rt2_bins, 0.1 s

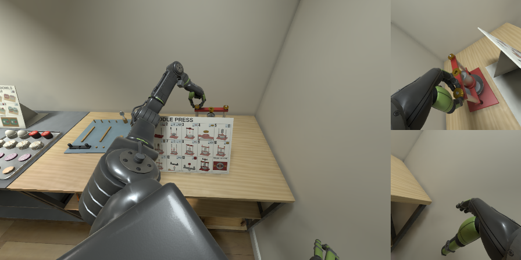R 368 -134 72, 58 0 -81, 81 -1 58, 96, tips 15 -12 123, 21 106 124, 4 106 125, -13 107 122, -28 104 102. L 488 571 240, 0 0 -100, -86 51 0, 22, tips 17 -29 124, 24 -66 125, 6 -66 125, -9 -40 60, -21 -40 54. Base. Head 51 43. Camera 74 67 647, 46 57 -68, 78 -63 0

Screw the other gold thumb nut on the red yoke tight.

0 128 128 128 128 128 128 0 128 128 128 128 128 128 128 128 128 128 128 128 128 128 128 128 128 128 127 128 158 183 128 128 128 128 128 128 128 128 128 128 128 128 128 128 128 128 128 128 128 128
